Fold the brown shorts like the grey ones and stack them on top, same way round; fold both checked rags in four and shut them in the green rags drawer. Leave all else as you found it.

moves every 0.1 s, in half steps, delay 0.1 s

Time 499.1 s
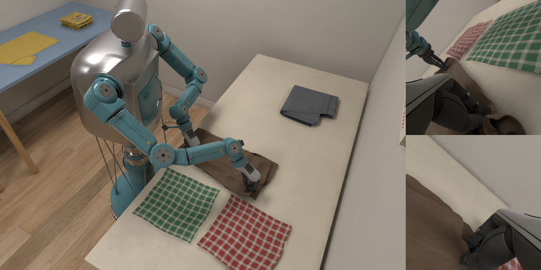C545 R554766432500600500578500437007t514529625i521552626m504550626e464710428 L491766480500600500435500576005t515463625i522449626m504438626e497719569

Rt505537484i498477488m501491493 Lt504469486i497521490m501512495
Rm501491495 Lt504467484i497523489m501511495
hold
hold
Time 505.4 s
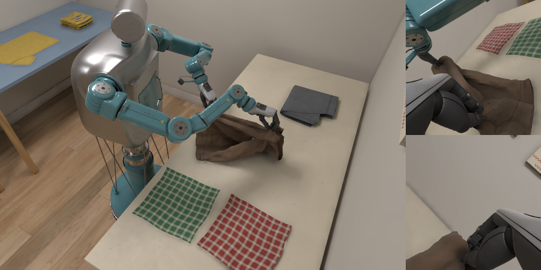C545 R577717473537592484584460464002t515533625i521550625m505551626e479694446 L510727514500600500430500571000t513459624i522450626m505445623e506699601

hold
hold
hold
hold
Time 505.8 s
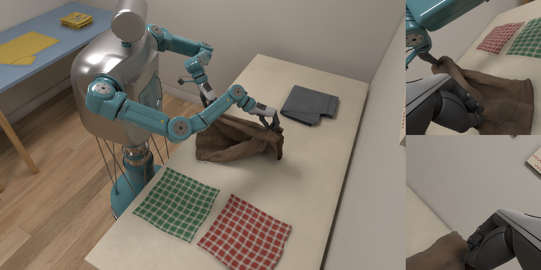C545 R577717473537592484584460464002t515533625i521550625m505551626e479694446 L510727514500600500430500571000t513459624i522450626m505445623e506699601

hold
hold
hold
hold
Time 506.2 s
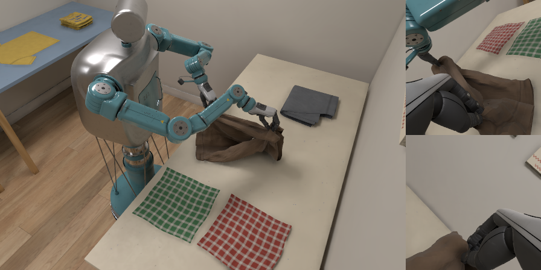C545 R577717473537592484584460464002t515533625i521550625m505551626e479694446 L510727514500600500430500571000t513459624i522450626m505445623e506699601

hold
hold
hold
hold
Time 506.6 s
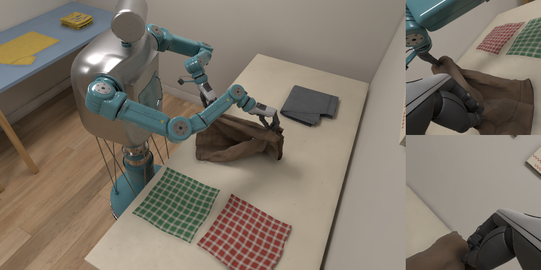C545 R577717473537592484584460464002t515533625i521550625m505551626e479694446 L510727514500600500430500571000t513459624i522450626m505445623e506699601

R496506494 L494504493
R493512486499502502500 L491506487e505502485
R489520477501504503500 L486510478e505506474
R486526469503506503500 L482514472
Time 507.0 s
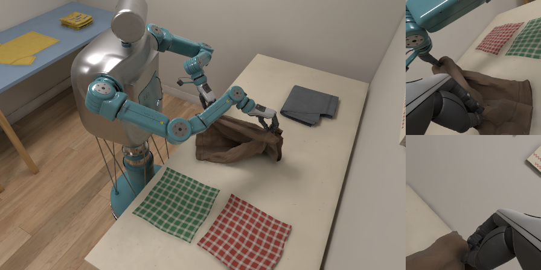C545 R576719470536592484584461463002t515533625i521550625m505551626e478695444 L509728512500600500430500571000t513459624i522450626m505445623e507700598

R481530465504506506500 L481516469
R481528465504506506500 L481518469
R481526465504508506500e488508474 L480518471
R481526465504508506500 L480518471
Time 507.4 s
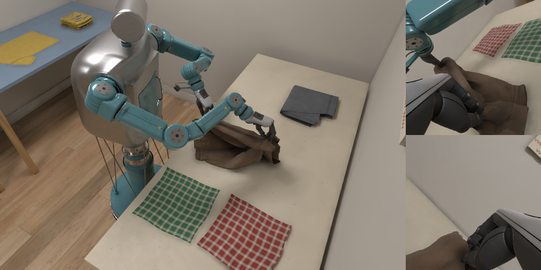C545 R572724464532594485584465459002t515533625i521550625m505551626e476698440 L506731506500600500430500571000t513459624i522450626m505446623e507703593

R479524464502508505500 L479518468
R479524464504508506500 L479518468
R479526464504506506500 L481518469
R481526465503506508500 L480518471
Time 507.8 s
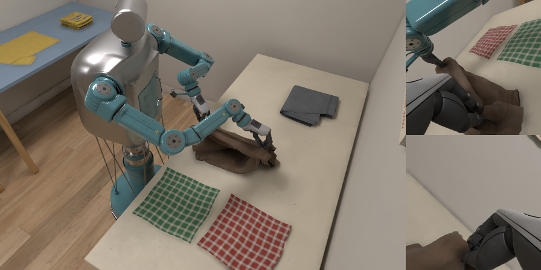C545 R568730457527595485583469453002t515533625i521550625m505551626e473700436 L502734500500600500430500571000t513459624i522450626m505446623e507707586

R482528467503506508500 L482520472
R482530467504506506500 L483522475
R483532470506506507500 L483526475500502500500
R485532471506506507500 L485526475
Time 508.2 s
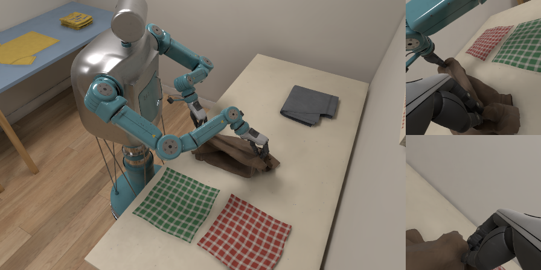C545 R564736450522597487582475449002t515533625i521550625m505551626e470703432 L498739495500600500430500571000t513459624i522450626m505446623e505710580

R486534474505506509500 L484526477500502500500
R485534471505506509500 L484526477500502500500e493508481
R485534471506506507500 L484526477500502500500e495506482
R486534474506506507500 L486526478500502500500
